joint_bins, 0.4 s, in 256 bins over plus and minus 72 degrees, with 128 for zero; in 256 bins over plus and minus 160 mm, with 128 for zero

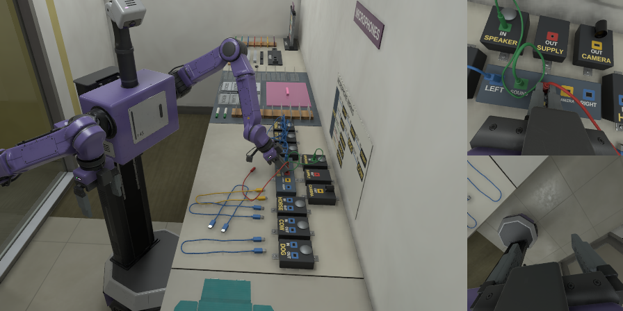R joints 80 98 127 120 -14 -148 86, 344 -429 291, 0 0 -100, 0 -100 0, 94. L joints 131 19 15 110 -105 -44 137, 573 289 64, 54 30 -79, 47 -88 -2, 10. Torso joints 726. Base. Camera 1071 -912 951, -44 71 -54, 85 53 0

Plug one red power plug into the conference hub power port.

128 127 128 127 128 127 129 255 125 127 128 126 126 128 130 0 128 128 128 128
